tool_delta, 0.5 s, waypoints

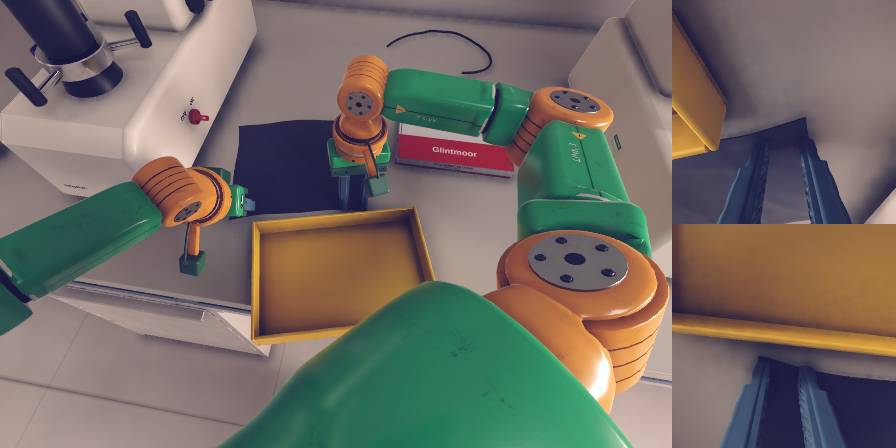R 30 478 318, 0 100 0, -99 0 -13, 22. L -161 470 307, 1 87 50, -100 -2 6, 24. Camera 1296, 0 87 50, 100 0 0

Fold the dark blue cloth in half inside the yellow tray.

R501500502500500500502 L501500503
